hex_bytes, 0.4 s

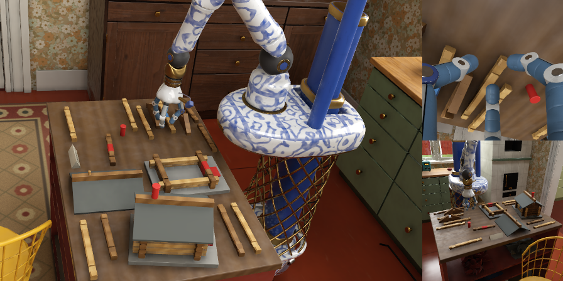R 1 989 1500, -6 100 -3, -94 -7 -34, 38, tips 0 -27 146, 24 13 147, -23 13 146. Base. Camera 1077, 10 57 82, 99 -17 0

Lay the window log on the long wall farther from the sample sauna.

3516718317667F07E4BBC800800800800800800800800800800800800
